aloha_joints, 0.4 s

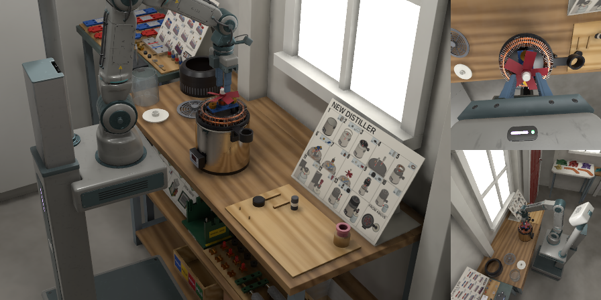R joints 10 2 11 120 -1 59 -3, 429 3 298, -1 0 -100, 7 -100 0, 41. Torso joints 525. Base. Camera -460 -1819 1363, 37 75 -55, 90 -44 0
[0.168, 0.038, 0.183, 2.087, -0.012, 1.024, -0.047, 0.37, 0.525, 0.000, 0.000, 0.000]

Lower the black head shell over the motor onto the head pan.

[0.069, 0.094, 0.257, 1.985, -0.030, 1.072, 0.154, 0.40, 0.525, 0.000, 0.000, 0.000]
